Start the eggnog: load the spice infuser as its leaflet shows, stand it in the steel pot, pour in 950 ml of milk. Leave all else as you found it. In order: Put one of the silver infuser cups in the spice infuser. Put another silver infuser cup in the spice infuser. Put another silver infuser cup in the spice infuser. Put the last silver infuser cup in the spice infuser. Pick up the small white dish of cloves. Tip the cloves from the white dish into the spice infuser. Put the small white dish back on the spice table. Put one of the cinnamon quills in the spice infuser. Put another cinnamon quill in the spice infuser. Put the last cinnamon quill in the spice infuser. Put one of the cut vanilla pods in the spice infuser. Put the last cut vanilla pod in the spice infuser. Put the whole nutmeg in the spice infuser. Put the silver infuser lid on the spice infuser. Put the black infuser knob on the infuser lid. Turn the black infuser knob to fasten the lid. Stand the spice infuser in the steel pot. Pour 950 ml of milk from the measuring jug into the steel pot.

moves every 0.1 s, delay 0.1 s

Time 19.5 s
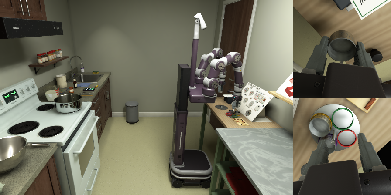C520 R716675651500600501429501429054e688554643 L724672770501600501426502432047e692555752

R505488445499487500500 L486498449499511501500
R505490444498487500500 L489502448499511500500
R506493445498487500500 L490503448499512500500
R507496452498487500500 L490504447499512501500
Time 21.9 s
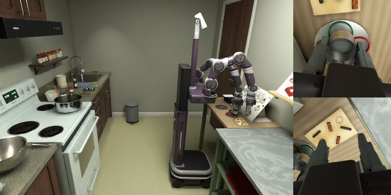C520 R721669610500600500459500409054e687551619 L717686650499600500404499527047e691570679

hold
hold
hold
R500499502
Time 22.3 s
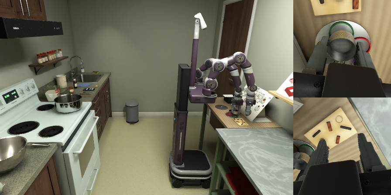C520 R721669610500600500459500409054e687551619 L717686650500600500404500527047e690570678

R500499503 L499499502
hold
hold
hold
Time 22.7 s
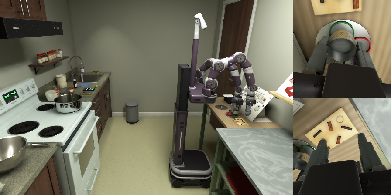C520 R721669611500600500459500409054e687551620 L717686651500600500404500527047e690570679

L500513500
L500525500
L500522501
L499512501
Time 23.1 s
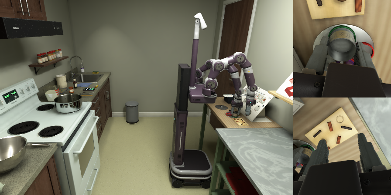C520 R721669610500600500459500409054e687551620 L717693650500600501404500527047e692575677

L498505501
L499501500499500500510
L499501501500500500507
L500498501
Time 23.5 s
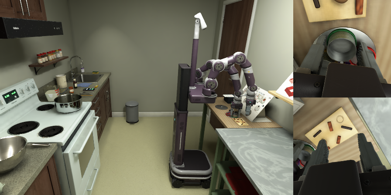C520 R721669611500600500459500409054e687551620 L717695650500600500404500527057e693577676

L499485500
L499473503
L497473517500496500500
L496478532500490500500
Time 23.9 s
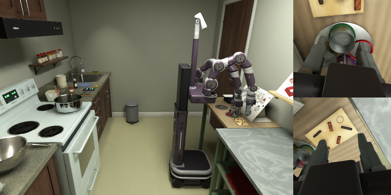C520 R721669610500600500459500409054e687551620 L717688651500600500404500526054e691573678

L496488544500485500500
L496497553500482500510
L495500556500481501500
L495500557501481501500
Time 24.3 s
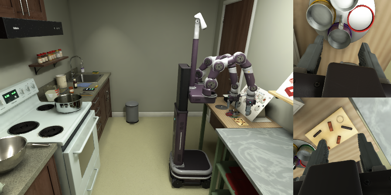C520 R721669611500600500459500409054e687551620 L716683671500600499400501503064e692564689

Re499500500 L495500558501481500500e511491530
L495499557501481500500
L496499557501480500500
L497499558501480500500
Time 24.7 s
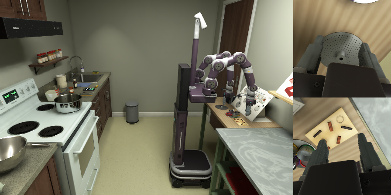C520 R721669611500600500459500409054e687551620 L714683696500600499404500474064e696559703

L496499557501481500500
L496499557501481500500
L497499557501481500500
L497499557501481500500
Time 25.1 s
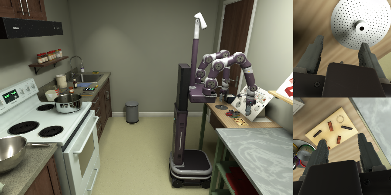C520 R721669611500600500459500409054e687551620 L713683721500600499415500447064e698558721

L497499557501480500500
L497499558501480500500
L498499558501481501500
L498500557501481501500
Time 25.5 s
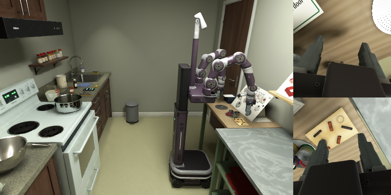C520 R721669611500600500459500409054e687551620 L713683746500600499435499424064e697558740

L498500557501481500500
L498500556501480500500
L498500548501480500500
L499500538502482500500
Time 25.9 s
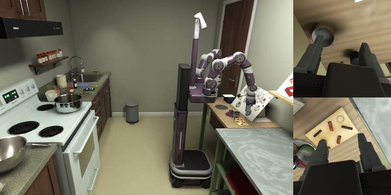C520 R721669611500600500459500409054e687551620 L713683771500600498460499408064e693560757

L499500521502489501500
hold
hold
hold
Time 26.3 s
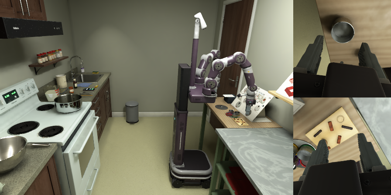C520 R721669611500600500459500409054e687551620 L713683778500600500472499404064e691561763

L499499500
hold
L499499500
hold
L499499499
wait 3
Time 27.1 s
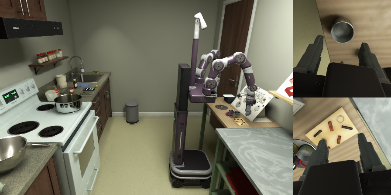C520 R721669611500600500459500409054e687551620 L713683778500600500472500404064e691561762

L499509500
L499520500
L500524500500500499500
L500522500
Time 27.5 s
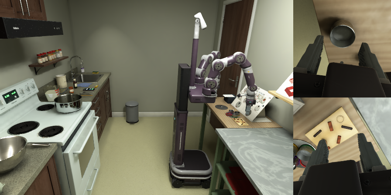C520 R721669611500600500459500409054e687551620 L713689778499600500472500404064e693565764

L499515500
L499508500
hold
hold
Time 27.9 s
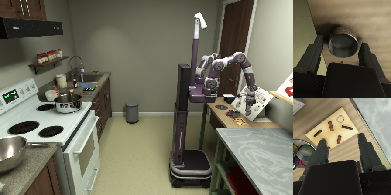C520 R721669611500600500459500409054e687551620 L713696778500600500472500404064e696571766

L499499499
L499499499500500500478
hold
hold
hold
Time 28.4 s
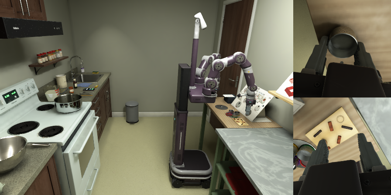C520 R721669611500600500459500409054e687551620 L713695778500600500472500404046e696571766

L499494500
L499485500500500500494
L498482490500499500500
L496486473500497500500
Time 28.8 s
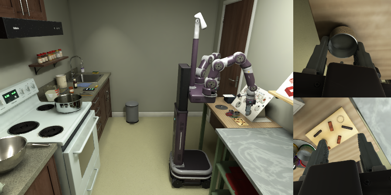C520 R722669611500600500459500409054e687551620 L713693778500600500472500404046e695569765

L495490459500496500500
L495490452500496500500
L495490450499496500500
L495491449499496500500
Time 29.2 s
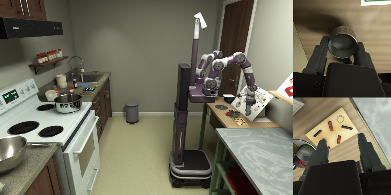C520 R721669611500600500459500409054e687551620 L711687762500600501478501403046e696562754

L494493449499496500500
L495494449499496500500
L496494449499496501500
L497494449500496501500
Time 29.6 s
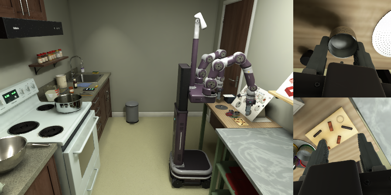C520 R721669611500600500459500409054e687551620 L709684740501600500484500401046e698558738

L498495450500496500500
L499496449500496500500
L500496448499496500500e489497458
L501496448499496500500e486499461
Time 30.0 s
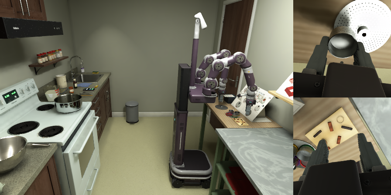C520 R722669611500600500459500409054e687551620 L707683718500600501490501400046e700557718

L500496449499496500500
L500496449500496500500
L500498448500496500500e484503465
L500499448500496500500e484506468
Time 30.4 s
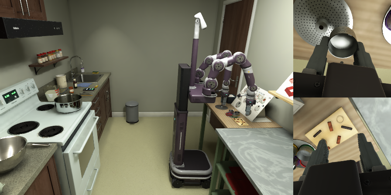C520 R721669611500600500459500409054e687551620 L706683695500600500497500400046e696557700

L498501448499496500500e487508469
L498503448499496500500e490510470
L499504453499496500500e492512474
Re504498499 L500504461499496500500e494512479
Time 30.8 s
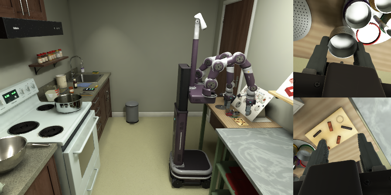C520 R721669611500600500459500409054e686552620 L706684672500600501503501400046e690560686

L500503474e496509486
L500501489
L499500498
hold
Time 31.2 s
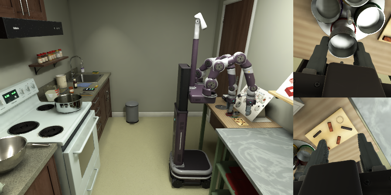C520 R722669610500600500459500409054e687551620 L706685660500600501507501400046e688563680

hold
L500506500
L500513501
L500516501
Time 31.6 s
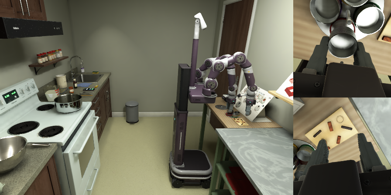C520 R721669611500600500459500409054e687551620 L706686660500600500507500400046e688564679

L499516501499499500500
L499513501
L499509501
L499505501
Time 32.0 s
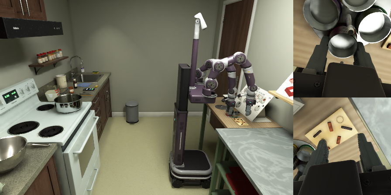C520 R721669610500600500459500409054e687551620 L706693660500600500508500400046e691570677

L499502501500500499510
L499501501500500499508
L499501501500500500500
hold
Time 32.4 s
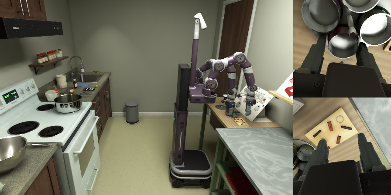C520 R721669610500600500459500409054e687551620 L706695660501600500508500400054e691571676

L499497501
L499488501
L499479501
L500471504
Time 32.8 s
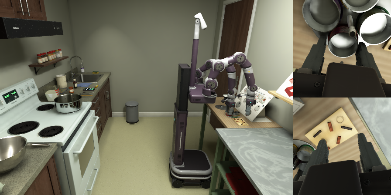C520 R721669610500600500459500409054e687551620 L706693660500600500508500400054e690570677

L501467509500498500500
L504467519500495500500
L507469530501492500500
L511470539501490498500
